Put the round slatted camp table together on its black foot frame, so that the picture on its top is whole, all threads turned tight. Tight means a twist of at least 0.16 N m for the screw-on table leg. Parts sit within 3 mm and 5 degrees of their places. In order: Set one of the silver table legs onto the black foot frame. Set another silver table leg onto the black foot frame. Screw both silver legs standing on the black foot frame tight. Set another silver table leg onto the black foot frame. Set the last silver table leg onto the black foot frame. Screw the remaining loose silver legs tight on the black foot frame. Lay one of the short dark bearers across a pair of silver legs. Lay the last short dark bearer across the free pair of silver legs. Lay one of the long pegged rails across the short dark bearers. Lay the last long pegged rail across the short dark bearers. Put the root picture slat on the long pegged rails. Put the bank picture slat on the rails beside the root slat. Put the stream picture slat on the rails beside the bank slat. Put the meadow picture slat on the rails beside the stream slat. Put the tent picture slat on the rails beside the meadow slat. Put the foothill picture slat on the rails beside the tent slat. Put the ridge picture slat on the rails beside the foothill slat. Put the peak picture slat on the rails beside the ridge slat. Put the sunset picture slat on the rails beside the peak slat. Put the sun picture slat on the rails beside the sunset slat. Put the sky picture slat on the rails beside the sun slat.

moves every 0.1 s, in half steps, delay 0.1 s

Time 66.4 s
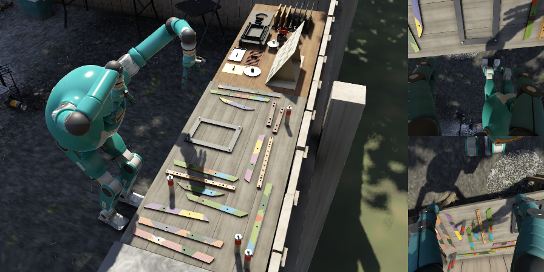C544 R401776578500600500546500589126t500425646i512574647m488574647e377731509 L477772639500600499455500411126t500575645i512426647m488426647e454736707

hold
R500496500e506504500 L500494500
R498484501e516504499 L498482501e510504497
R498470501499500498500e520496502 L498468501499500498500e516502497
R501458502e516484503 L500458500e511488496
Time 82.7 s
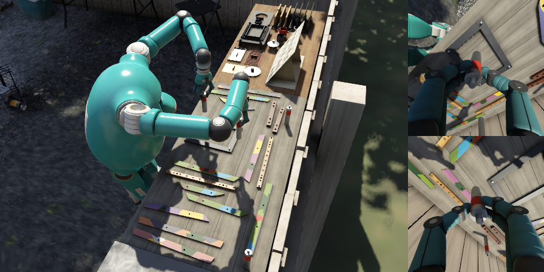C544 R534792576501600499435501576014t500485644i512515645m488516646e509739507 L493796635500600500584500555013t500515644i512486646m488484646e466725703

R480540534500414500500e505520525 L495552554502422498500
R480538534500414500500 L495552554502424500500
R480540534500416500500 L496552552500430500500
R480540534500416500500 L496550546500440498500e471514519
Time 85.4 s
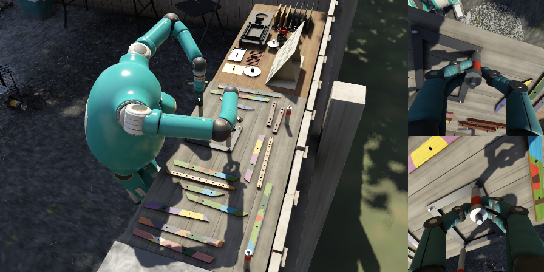C544 R524822593498600498430498428014t500485644i512515645m488516646e510754522 L487821657499600497510503599013t500515644i512486646m488484646e449734715

R505506493 L492506501498500500500
R503508494 L496508500t500473486
R502508498 L498508500
R502508500 L500508502
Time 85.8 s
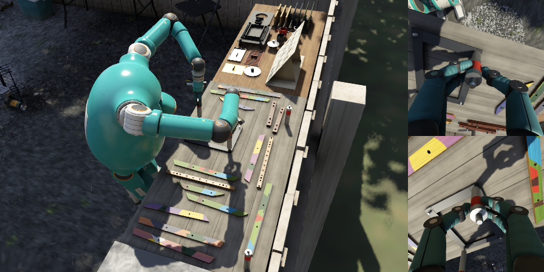C544 R525824592498600498430497428014t500485644i512515645m488516646e509755522 L485823657499600496510504599013t500515644i512486646m488484646e448734716

R500510500 L500510502
R498510500 L500510500
R500510500 L500510498
R500508500 L500506500
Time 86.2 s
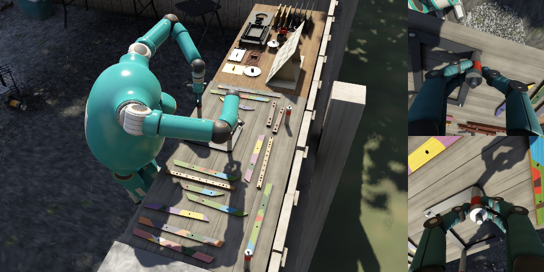C544 R525826592498600498430497428014t500485644i512515645m488516646e509756522 L485825657499600496510504599013t500515644i512486646m488484646e448735716

hold
hold
R500504500498546500500 L502502500500546498500
R500504498498592500500 L502502500499592496500e506494497
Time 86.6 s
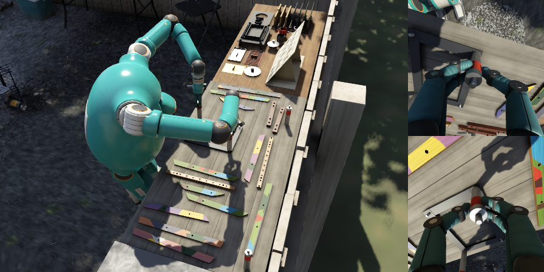C544 R525827592498600498430497428014t500485644i512515645m488516645e509756522 L485826657500600496510504599013t500515644i512486646m488484646e449736716

R498504498498608498500 L502502500499608496500
R498504498496610498500e498508500 L502500500499610496500
R498504500496608498500 L500502500499610496500
R498504500498608498500 L500502498499610496500
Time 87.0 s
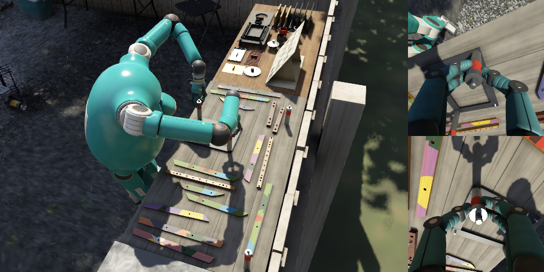C544 R525827591497600498400497495014t500485644i512515645m488516645e509758521 L485826657499600496576503565013t500515644i512486646m488484646e450735715

R498504500498610498500 L498500498499608496500e507496495
R498504500496610498500 L498502498499610496500
R498504502496608498500 L498502500497610496500
R498504502498610498500 L496502500497610496500e502492498
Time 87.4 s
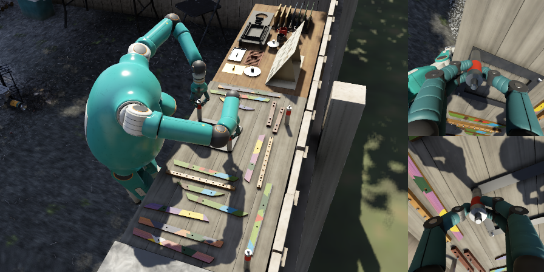C544 R525827591497600497428500569013t500485644i512515645m488516645e508761521 L486826656499600496599500488013t500516644i512487645m488484646e451734714

R498504502499610496500e496512500 L496502500499608496500
R498504502496610498500 L496502500499608496500
R498504502496610498500 L496502500497608496500
R498504502496610498500 L494502501497610496500
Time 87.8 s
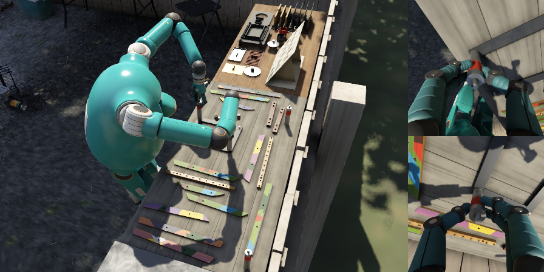C544 R524827591497600498502502600014t500484644i512515645m488516645e507764521 L486826656499600496558497419013t500516645i512487645m488485646e452732714

R500504502498610498500 L494502501499610496500e500492500
R500504502498608498500 L494502501498608498500
R500504502496608498500 L494502503498608498500
R500504504496610498500e493518507 L494502503499608496500e498492500
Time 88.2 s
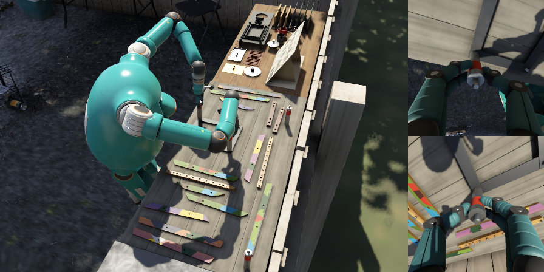C544 R524827591497600498575503566014t500484644i512514645m488516645e506769521 L485826656500600496479496402013t500516645i512487645m488485645e452731713

R500504502496610498500 L493502505499608496500
R500504502498608498500 L495502505498608498500
R500504502496610498500 L495502507498608498500e500490498
R500504502496610498500 L495502507499608496500
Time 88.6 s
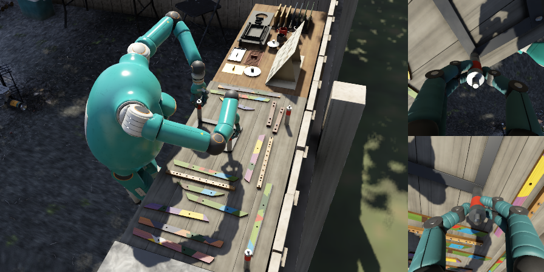C544 R524827591498600498600502491014t500484644i512514645m488516645e504773522 L485826655500600496414498449013t500516645i512487645m488485645e452730713

R500504502498610498500e491522507 L497502508499608496500
R500504502498610498500 L497502508500608496500
R500504502496608500500 L499502508500608496500
R500504502496602500500 L499502508499602496500
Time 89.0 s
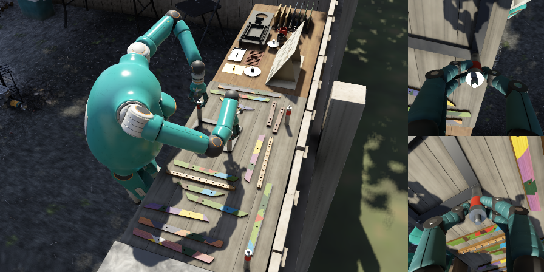C544 R524827592498600498560500420013t500484644i512514645m488516645e502778524 L485826656500600496404501529013t500516645i512487646m488485645e453729713

R500504502498564498500 L499502508498564498500
R498504502498522500500 Le500494498
L499502506502502500500
hold
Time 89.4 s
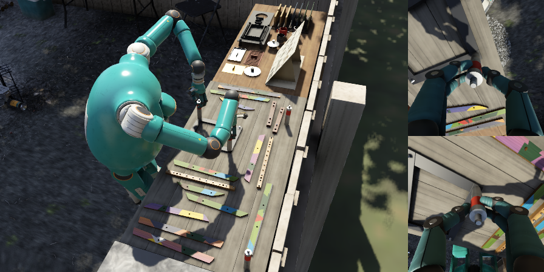C544 R525827592498600498516498401013t500485644i512515645m488516645e500782525 L485826656499600495430503571013t500515645i512486646m488484645e453728713

R500500502500500500500 L500500502500500500500
hold
hold
L500500502
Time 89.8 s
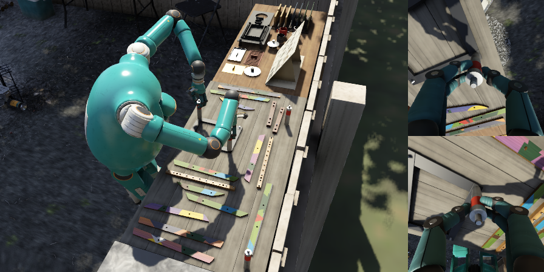C544 R525827592498600498516498401014t500485644i512515645m488516645e500782525 L485826656499600496431502572013t500515645i512486646m488484645e453728712

R500500500 L500500500500500500500
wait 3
Rt500525487i500481492m500477489 L500500502t500473486i500520490m500525488
R498502502t500513495i500491497m500488496 L500502504500496500500t500486494i500510496m500513495
R498504502500498500500t500499500i500500501m500500501 L499502506500494500500t500501500i500500501m500501500
R498506502t500498500i500501500m500501500 L499502506500494500500t500502500i500499500m500499500
R498506502500496502500t500497500i500502500m500502500 Lt500503500i500498500m500498500
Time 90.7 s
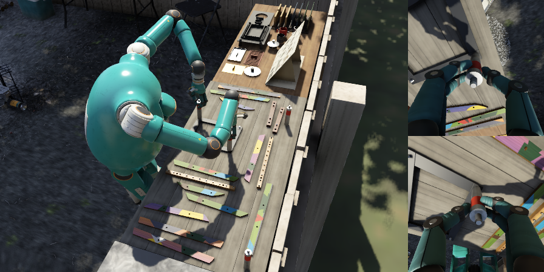C544 R525827592498600498517498401015t500484644i512516645m488517646e500782525 L485826656499600496429502571015t500516645i512485646m488483646e453728712

R498506502500494502500t500497500i500503499m500503499 L501504504500494500500t500504500i500497499m500497499
R500502502500492500500 L501502504500490500500t500505500i500493500m500495500
R500500500500478500500i500502500m500503500 L501500504500476502500t500505501i500493500m500494501
R500500500500458500500i500501500m500502500 L500500502502458502500i500494500m500497501
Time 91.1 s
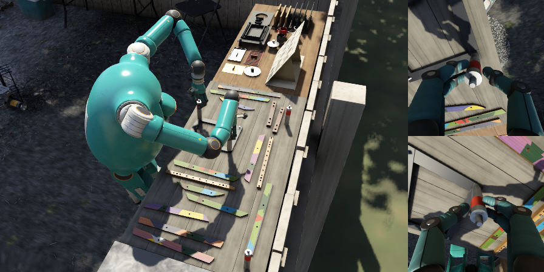C544 R524828592497600498521498402022t500480644i512519645m488520645e500782525 L485826657499600496426502567024t500521645i512480646m488479646e453728713

R500500500502432502500m500501500 L500500498502432502500i500498500
R500500498502410502500m500499500 L500500498501410504500t500501500
R502500498502400502500i500499500m500499500 L500500500501400504500t500501500i500501500e500502500
R500500500502398502500t500498500i500501500m500501500 L500500500501398504500
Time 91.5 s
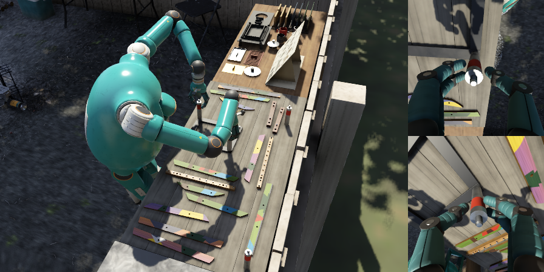C544 R524828592498600497564500424024t500480644i512520645m488521646e502779524 L485826657499600496403500524031t500524646i512475646m488476647e452729713

R500500500504398502500t500497501i500502501m500502501 L500500500501398504500
R500500498501398504500t500497501i500503501e511474491 L500502500501398504500
R500500500502398502500 L500502500501398504500
R502500500502398502500t500498500 L500500500501396504500e500500500
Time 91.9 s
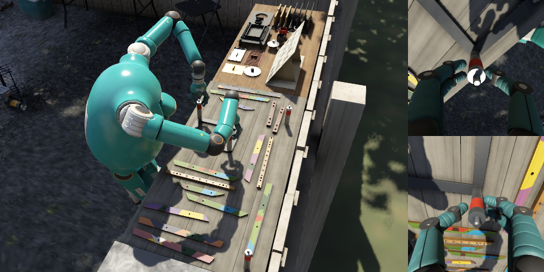C544 R524828592497600497600502491028t500477645i512522646m488523646e504773523 L485826657499600496414497449031t500524646i512476646m488476647e452731714

R500500498501398504500 L500500500501398504500
R500500498503398504500t500499500 L500500498501398504500
R500500498504398502500m500501500 L500500500501398504500
R500500500502398502500 L500500500501398504500e498502502
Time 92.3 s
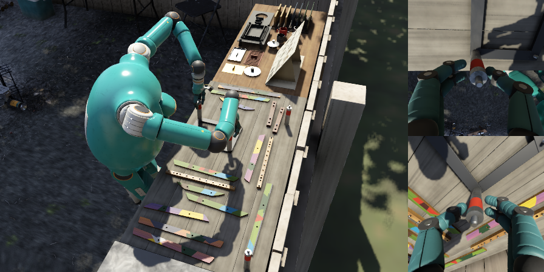C544 R524828592497600497577504564030t500475645i512523646m488523646e506769522 L485827657499600496475496403031t500524646i512476646m488476647e451731714

R500500500502398502500 L500500500501398504500
R500500500502398502500 L500500498501398504500
R500500500502398502500e506480499 L500500500501400504500
R500500500502398502500 L500500500501398504500
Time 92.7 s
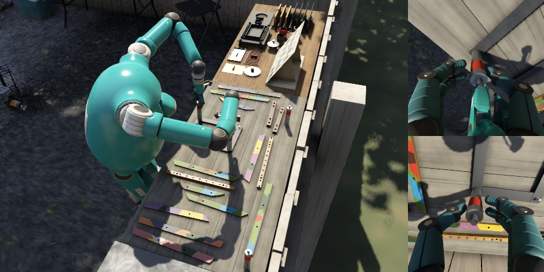C544 R524828591498600497510503599031t500475645i512523646m488524647e507766522 L485826657499600496550497414031t500524646i512476646m488476647e451733714

R500500500502400502500 L500500500501398504500e500502500
R500500498501398504500 L500500498501398504500
R502498500503396504500 L502500498501398504500
R502500500504398502500 L500502500501398504500e500504500
